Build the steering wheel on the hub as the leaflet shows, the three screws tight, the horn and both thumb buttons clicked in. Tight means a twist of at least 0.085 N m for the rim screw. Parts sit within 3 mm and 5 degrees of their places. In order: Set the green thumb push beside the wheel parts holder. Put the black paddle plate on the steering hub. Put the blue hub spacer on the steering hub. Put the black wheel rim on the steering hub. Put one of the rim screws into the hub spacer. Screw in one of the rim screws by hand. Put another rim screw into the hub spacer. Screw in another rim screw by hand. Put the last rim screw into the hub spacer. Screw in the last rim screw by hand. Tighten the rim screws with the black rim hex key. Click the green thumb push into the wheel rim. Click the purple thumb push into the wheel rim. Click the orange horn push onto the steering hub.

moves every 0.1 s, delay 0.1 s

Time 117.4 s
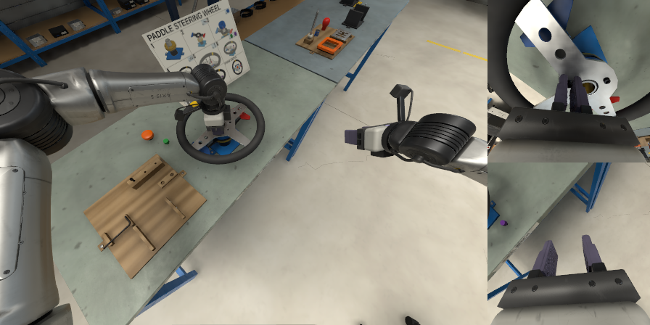C563 R581600323487576563598500521044e646566237 L477617339500600500493500600009e415548292 E500563

hold
hold
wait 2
L500500500500524500500
L500500500500547500500
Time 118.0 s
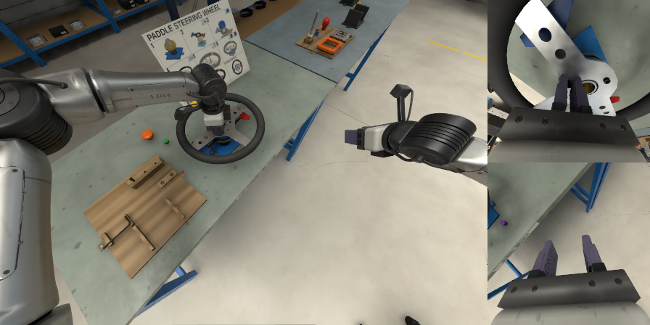C563 R581600323487576563598500521044e646566237 L477617339500600500493500600009e415548292 E500563

L500500500500557500500
L500500500500558500500
L500500500500559500500
L500500500500558500500
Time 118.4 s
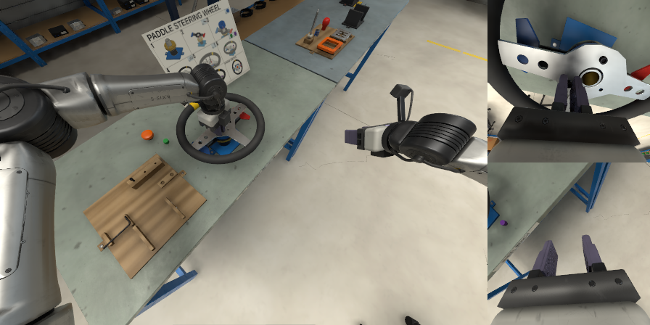C563 R581600323487576563598500521044e646566237 L477617339500600500562500578009e413551292 E500563

L500500500500558500500e498504500
L501500500500558500500
L501500500500558500500
L501500500500558500500
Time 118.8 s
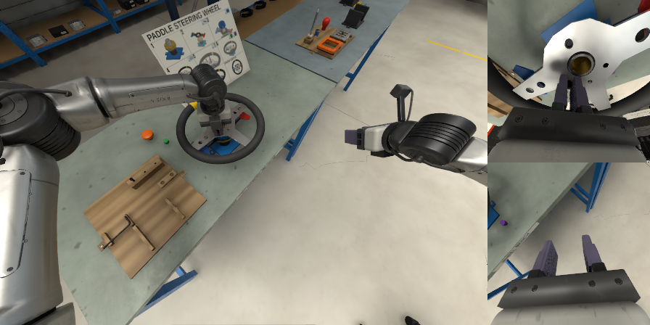C563 R581600323487576563598500521044e646566237 L477617339500600500600500506009e412554292 E500563

L501500500500558500500
L501500500500558499500
L501500500500559499500e498504500
L501500500500559500500
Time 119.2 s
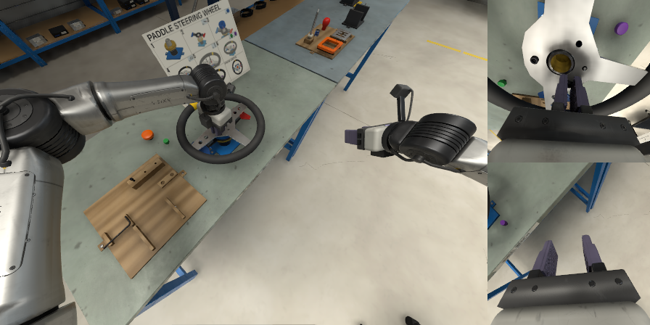C563 R581600323487576563598500521044e646566237 L477617339500600500571500430009e411557293 E500563

L501500500500558500500
L501500500499558500500
L501500500500558500500
L501500500500558500500
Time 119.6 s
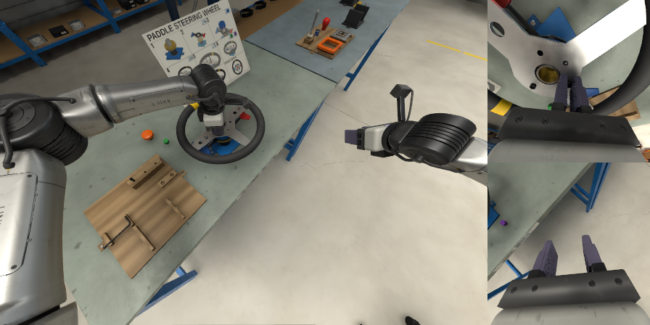C563 R581600323487576563598500521044e646566237 L477617339500600500494500400009e411559293 E500563

L501501500500559500500e500501500
L501501499499559500500
L501501499499558500500
L501501499500558500500
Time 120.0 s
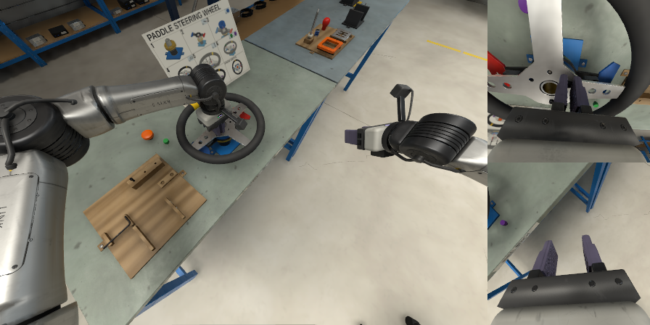C563 R581600323486576563598500521044e646566237 L477617339500600500422500438009e411560293 E500563

L501501499500558500500
L501501499500558500500
L501501499499558500500
L501501499499555500510e500502500
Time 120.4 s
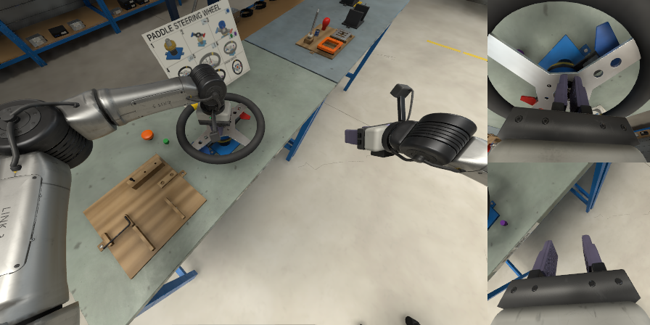C563 R581600323487576563598500521044e646566237 L477617339500600501401500516009e410562293 E500563

L501501499500536500509
hold
L500501499500502500500
hold
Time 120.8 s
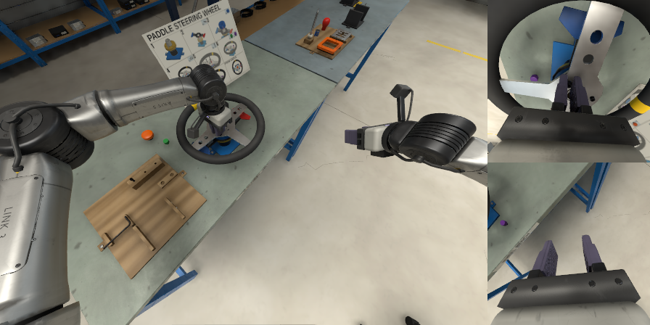C563 R581600323487576563598500521044e646566237 L477617339500600500423500564012e410563293 E500563

hold
L500499501
hold
hold
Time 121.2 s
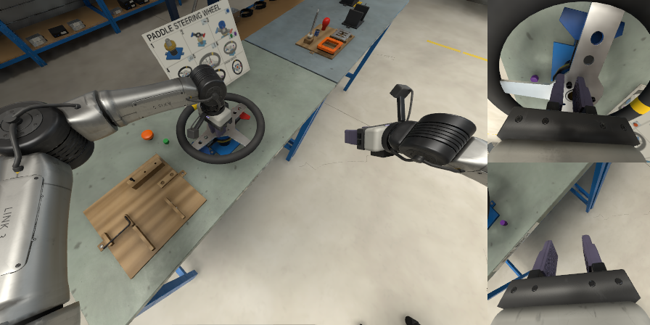C563 R581600323487576563598500521044e646566237 L477617339500600500423500564018e410563293 E500563

hold
L500500500500476500500
L500500500500452500500
L500500500500441500500
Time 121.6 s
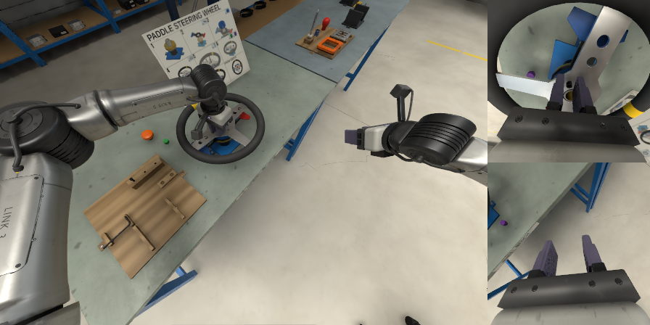C563 R581600323487576563598500521044e646566237 L477617339500600500411500545018e410563293 E500563

L500500500500440500500e501495500
L500500500500440500500
L500500500500440500500
L500500500500440500500
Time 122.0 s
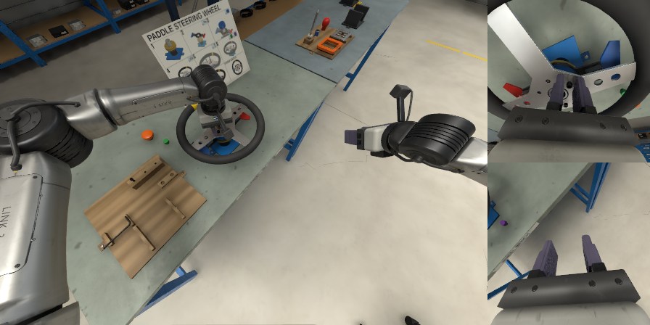C563 R581600323487576563598500521044e646566237 L477617339500600500408500462018e411561293 E500563

L500500500500440500500e500495499
L499500500500440500500
L499500500500440500500
L500500500500440500500e500494499
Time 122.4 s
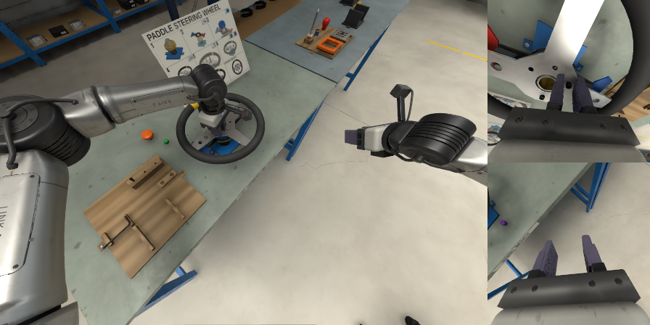C563 R581600323487576563598500521044e646566237 L477617339500600500469500405018e411560293 E500563

L500500500500439500500
L500500500500439500500
L500500500500440500500
L500500500501440500500e501492499
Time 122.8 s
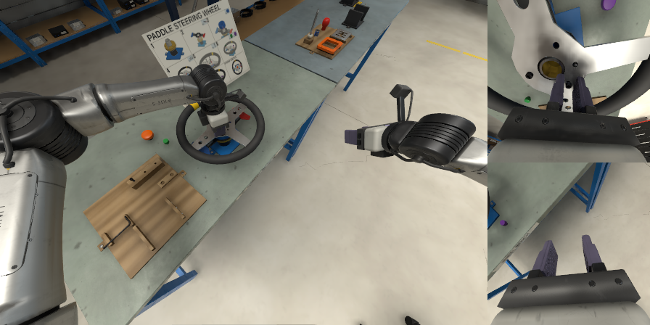C563 R581600323487576563598500521044e646566237 L477617339500600499553500415018e411558293 E500563

L500500500501440500500
L500500500500440500500
L500500500500440500500
L500500500500440500500
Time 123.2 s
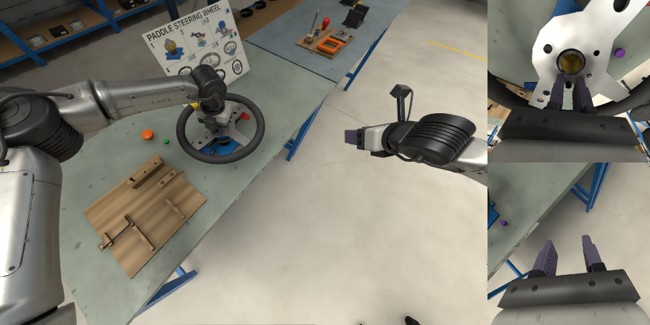C563 R581600323487576563598500521044e646566237 L477617339500600500599500486018e412555293 E500563

L500500500500440500500e503490499
L500500500500440500500
L501499500500440500500
L500500500500440500500
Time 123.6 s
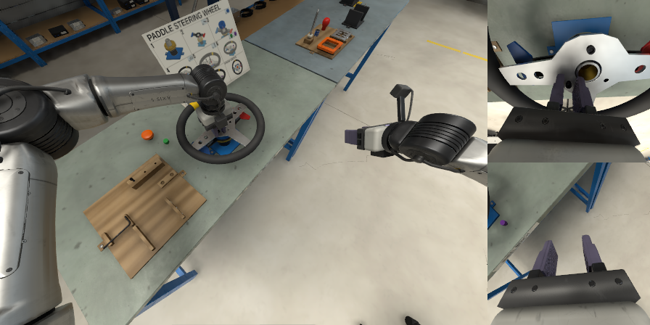C563 R581600323487576563598500521044e646566237 L477617339500600500575500566018e413552292 E500563

L500500500500440500482
L500500500500440500500
L500500500500444500500
L500499500500464500500
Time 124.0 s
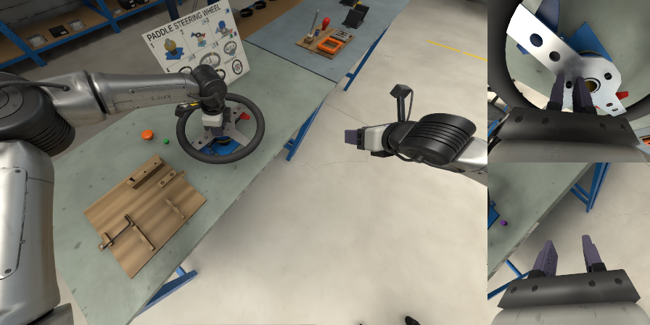C563 R581600323487576563598500521044e646566237 L477617339500600500499500600018e414549292 E500563

L500499500500486500500
hold
hold
hold
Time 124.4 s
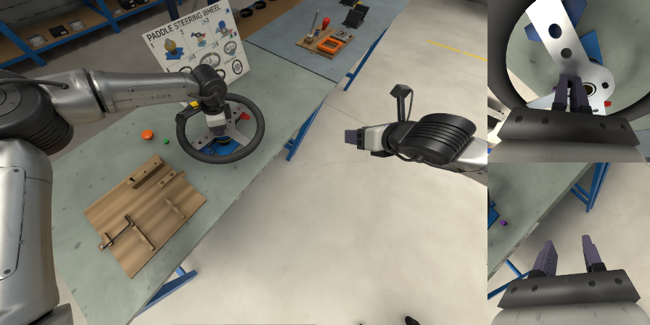C563 R581600323487576563598500521044e646566237 L477617339500600500477500597009e415548292 E500563

hold
L500500500500524500500
L500500500500549500500e498506501
L500500500500560500500
